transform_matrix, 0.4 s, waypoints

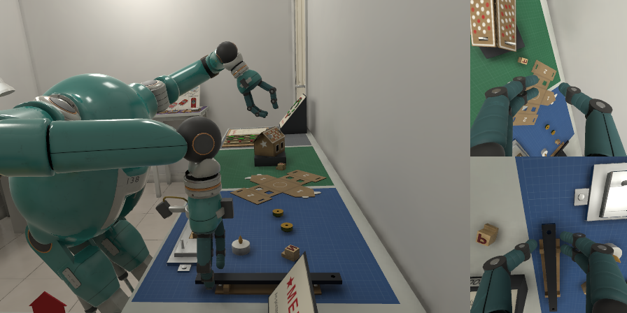R 498 -378 37, 0 1 -100, -17 99 1, 36, tips 0 -27 146, 12 26 147, -12 26 146. L 495 278 227, 56 5 -83, 82 -19 54, 32, tips 0 25 146, 12 -24 147, -12 -24 147. Base. Camera 691 -855 379, -27 93 -26, 96 26 -6
right matrix: -0.985 -0.170 0.000 0.498 -0.170 0.985 0.015 -0.378 -0.002 0.015 -1.000 0.037; gripper: 0.036; thumb: 0.000 -0.027 0.146; index: 0.012 0.026 0.147; middle: -0.012 0.026 0.146
left matrix: 0.133 0.816 0.562 0.495 0.980 -0.195 0.051 0.278 0.151 0.544 -0.825 0.227; gripper: 0.032; thumb: 0.000 0.025 0.146; index: 0.012 -0.024 0.147; middle: -0.012 -0.024 0.147
base: 0.000 0.000 0.000

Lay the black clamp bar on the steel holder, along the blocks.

right matrix: -0.985 -0.171 -0.003 0.497 -0.171 0.985 0.018 -0.376 0.000 0.018 -1.000 0.025
left matrix: 0.133 0.816 0.562 0.496 0.980 -0.194 0.051 0.278 0.151 0.544 -0.825 0.227; middle: -0.012 -0.023 0.147
